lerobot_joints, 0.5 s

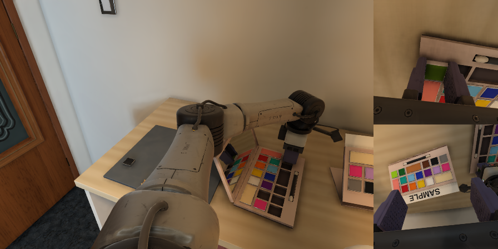R joints 111 22 -92 91 -70 96 -110, 515 -52 1088, 0 0 -100, 0 100 0, 94. L joints 77 20 -84 64 -101 86 -50, 647 125 809, 0 0 -100, -100 8 0, 29. Torso joints 470. Base. Camera 11 182 1290, 76 36 -54, 41 -91 -3
{"right_j1.pos": 111.1, "right_j2.pos": 21.7, "right_j3.pos": -91.6, "right_j4.pos": 90.7, "right_j5.pos": -70.3, "right_j6.pos": 95.9, "right_j7.pos": -110.3, "right_grip.pos": 100, "left_j1.pos": 77.1, "left_j2.pos": 19.7, "left_j3.pos": -84.1, "left_j4.pos": 64.4, "left_j5.pos": -101.4, "left_j6.pos": 86.0, "left_j7.pos": -49.8, "left_grip.pos": 31, "t1.pos": 470.3, "forward.pos": 0.0, "left.pos": 0.0, "turn_left.pos": 0.0}

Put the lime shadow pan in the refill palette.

{"right_j1.pos": 111.1, "right_j2.pos": 21.7, "right_j3.pos": -91.6, "right_j4.pos": 90.7, "right_j5.pos": -70.3, "right_j6.pos": 95.9, "right_j7.pos": -110.3, "right_grip.pos": 100, "left_j1.pos": 76.7, "left_j2.pos": 19.6, "left_j3.pos": -84.3, "left_j4.pos": 64.3, "left_j5.pos": -101.6, "left_j6.pos": 85.6, "left_j7.pos": -49.9, "left_grip.pos": 47, "t1.pos": 470.4, "forward.pos": -0.1, "left.pos": 0.0, "turn_left.pos": 0.0}
